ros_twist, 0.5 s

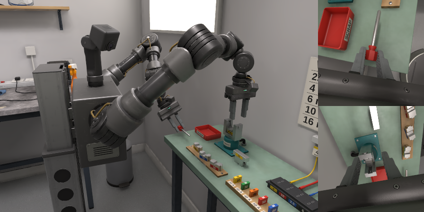R 564 -256 1023, 0 0 -100, -100 -8 0, 45. L 422 -18 887, 37 -54 -76, -92 -8 -39, 22. Base. Camera 7 -975 1363, 29 90 -33, 95 -31 -1

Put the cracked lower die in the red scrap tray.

right_twist: {linear: {x: 0.023, y: 0.069, z: -0.098}, angular: {x: 0.00, y: 0.00, z: 0.00}}
right_gripper: {position: 0.045}
left_twist: {linear: {x: 0.000, y: 0.000, z: 0.000}, angular: {x: 0.00, y: 0.00, z: 0.00}}
left_gripper: {position: 0.000}
cmd_vel: {linear: {x: 0.000, y: 0.000}, angular: {z: 0.000}}
